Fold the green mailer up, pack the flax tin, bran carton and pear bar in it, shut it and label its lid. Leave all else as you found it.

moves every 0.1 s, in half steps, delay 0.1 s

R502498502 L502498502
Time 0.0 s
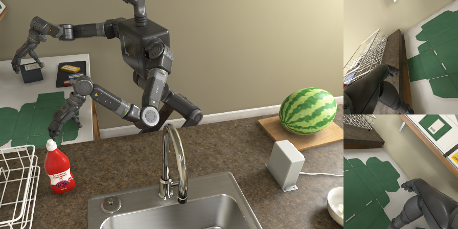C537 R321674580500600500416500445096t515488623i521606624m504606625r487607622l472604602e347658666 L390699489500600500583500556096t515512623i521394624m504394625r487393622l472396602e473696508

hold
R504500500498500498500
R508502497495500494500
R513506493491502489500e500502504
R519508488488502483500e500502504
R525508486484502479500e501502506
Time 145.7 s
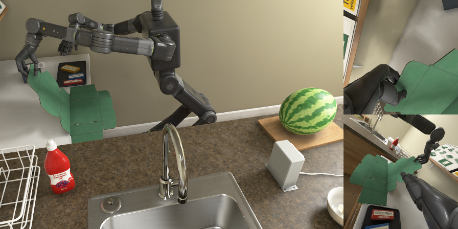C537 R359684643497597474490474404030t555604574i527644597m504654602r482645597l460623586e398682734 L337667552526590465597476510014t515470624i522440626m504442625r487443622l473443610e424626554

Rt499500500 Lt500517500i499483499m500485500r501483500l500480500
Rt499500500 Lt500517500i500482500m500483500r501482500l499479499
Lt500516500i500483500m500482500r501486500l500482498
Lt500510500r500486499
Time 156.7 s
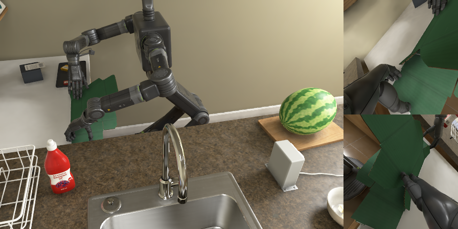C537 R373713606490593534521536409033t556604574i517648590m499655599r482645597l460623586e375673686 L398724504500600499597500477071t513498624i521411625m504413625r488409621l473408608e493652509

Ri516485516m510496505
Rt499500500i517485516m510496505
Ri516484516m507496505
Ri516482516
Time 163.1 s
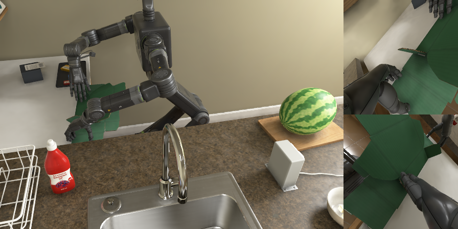C537 R374716606489591539524541412029t555603574i527642598m505653601r482645597l460623586e376673683 L398724505500600499597500475073t511498624i522410625m505411624r488409621l473408608e493652509

hold
hold
Ri502488511m500500501
hold
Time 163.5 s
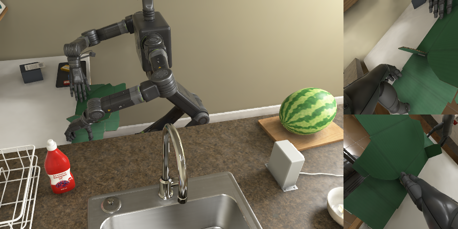C537 R374716606489591540524541412029t555603574i527642598m505654601r482645597l460623586e376673683 L398724505500600499597500475073t511498624i522410625m505411624r488409621l473408608e493652509

hold
Ri502489510
hold
hold
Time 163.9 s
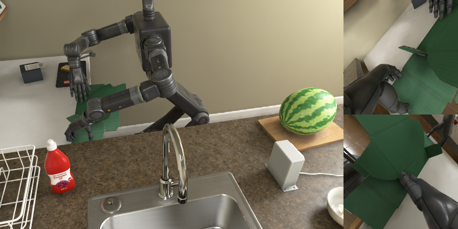C537 R374716606489591540524541412030t555603574i527642598m505654602r482645597l460623586e376673683 L398724505500600499597500475073t511498624i522410625m505411624r488409621l473408608e493652509

Ri502490510m499499500
Ri502490509
hold
Rm500499501
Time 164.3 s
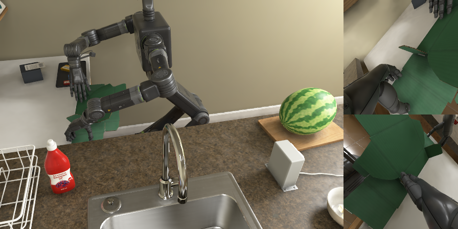C537 R374716606488591540524542412029t555603574i527642598m504653601r482645597l460623586e376673683 L398724505500600499597500475073t511498624i522410625m505411624r488409621l473408608e493652509

Ri502491509m500500501
Rm501500500
R501508506510500497500i501491508m501499501
R509500507509508487500m501499501
R517494508508516477500m501499502
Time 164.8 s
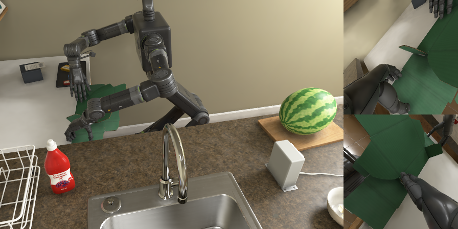C537 R375716606489591540524542412029t555603574i527642598m504654601r482645597l460623586e376673682 L398724505500600499597500475073t511498624i522410625m505411624r488409621l473408608e493652509

R521488508507520471500m501499502
R518486504505520467500i503495504m500500501
R510484503501516466500i503497503m500500499
R494488501495510468500
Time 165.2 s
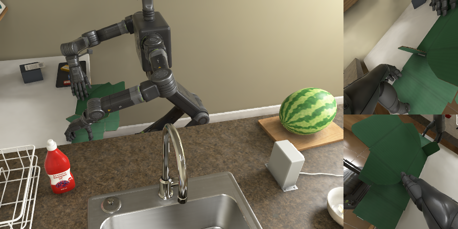C537 R379713607511590542519540410025t555603574i526635605m504653603r482645597l460623586e376675683 L398724505500600499597500475073t511499624i522410625m505411624r488409621l473408608e493652509

R474490500484500475500i502501500e499508512
R460494500474492484500i501503498m500499500e498508518
R458494498470486497500i500504496m500499500
R460496498469484507500i499505495m500504495
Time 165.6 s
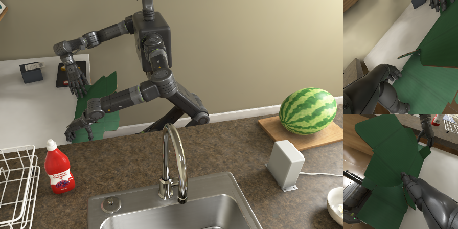C537 R377711607528590533524527407024t555603574i529635605m504650607r482645597l460623586e377677685 L398724505500600499597500475073t511499624i522410625m505411624r488409621l473408608e493652509

R461496494467484515500i499505495
R461496494467486517500i499505494
R463496491468488519500i499504496
R463498493470490519500m500499500
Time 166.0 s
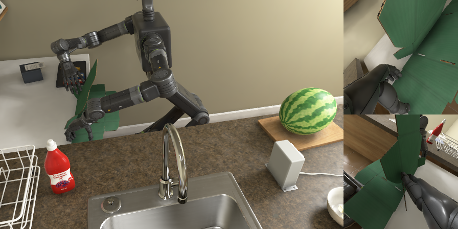C537 R369710606518597515532508406027t555604574i527641599m504651606r482645597l460623586e377679690 L398724505500600499597500475073t511499624i522410625m505411624r488409621l473408608e493652509

R461500492468492519500
R455502490468494519500m500503496
R451506489466498519500
R450510499471502515500m500506493
